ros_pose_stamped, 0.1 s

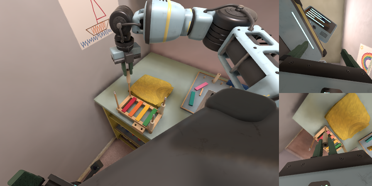R 538 -195 218, 0 0 -100, -8 -100 0, 17. L 225 92 306, 0 -20 98, 77 63 13, 110. Base. Head -30 50. Camera 161 -39 550, 56 -32 -76, -50 -87 0
right_pose: {position: {x: 0.5381, y: -0.1949, z: 0.2178}, orientation: {x: 0.999, y: -0.041, z: -0.002, w: 0.001}}
right_gripper: {position: 0.0175}
left_pose: {position: {x: 0.2247, y: 0.0919, z: 0.3056}, orientation: {x: 0.091, y: 0.041, z: -0.420, w: 0.902}}
left_gripper: {position: 0.1100}
base: {forward: 0.0000, left: 0.0000, turn_left: 0.000}
head: {pan: -0.525, tilt: 0.871}

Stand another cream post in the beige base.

right_pose: {position: {x: 0.5381, y: -0.1949, z: 0.2068}, orientation: {x: 0.999, y: -0.041, z: -0.002, w: 0.001}}
right_gripper: {position: 0.0002}
left_pose: {position: {x: 0.2248, y: 0.0922, z: 0.3058}, orientation: {x: 0.091, y: 0.041, z: -0.420, w: 0.902}}
